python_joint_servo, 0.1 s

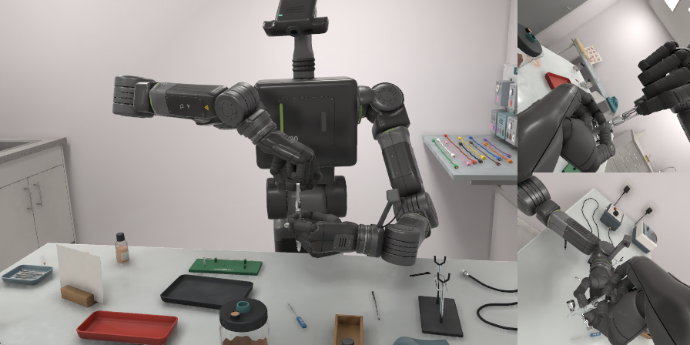R joints 106 38 -100 101 118 -50 -24, 442 -37 223, 0 6 -100, 19 98 6, 0, tips 18 35 106, 18 56 108, 7 44 63, -10 41 57, -22 41 51. L joints 33 10 -27 74 118 -72 14, 434 -49 173, -67 -72 18, -73 68 0, 0, tips 18 -35 106, 19 -55 108, 7 -45 63, -10 -43 56, -22 -42 51. Torso joints 370. Base. Camera 1378 -68 502, -97 -5 -24, -4 100 -4
right.servo_j([1.845, 0.664, -1.743, 1.755, 2.056, -0.867, -0.420])
right.gripper.move(0.000)
right.move_thumb(0.018, 0.035, 0.106)
right.move_index(0.018, 0.056, 0.108)
right.move_middle(0.007, 0.044, 0.063)
right.move_ring(-0.010, 0.041, 0.057)
right.move_little(-0.022, 0.041, 0.051)
left.servo_j([0.581, 0.171, -0.466, 1.287, 2.055, -1.253, 0.246])
left.gripper.move(0.000)
left.move_thumb(0.018, -0.035, 0.106)
left.move_index(0.019, -0.055, 0.108)
left.move_middle(0.007, -0.045, 0.063)
left.move_ring(-0.010, -0.043, 0.056)
left.move_little(-0.022, -0.042, 0.051)
torso.move(0.370)
base.move(0.000, 0.000, 0.000)

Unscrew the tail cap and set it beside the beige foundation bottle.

right.servo_j([1.733, 0.601, -1.613, 1.596, 2.208, -1.094, -0.832])
right.move_thumb(0.018, 0.041, 0.104)
right.move_index(0.020, 0.050, 0.105)
right.move_middle(0.007, 0.045, 0.063)
right.move_ring(-0.011, 0.042, 0.057)
right.move_little(-0.022, 0.042, 0.050)
left.servo_j([0.581, 0.172, -0.466, 1.289, 2.055, -1.253, 0.246])
left.move_thumb(0.021, -0.054, 0.096)
left.move_index(0.024, -0.034, 0.089)
left.move_ring(-0.010, -0.042, 0.057)
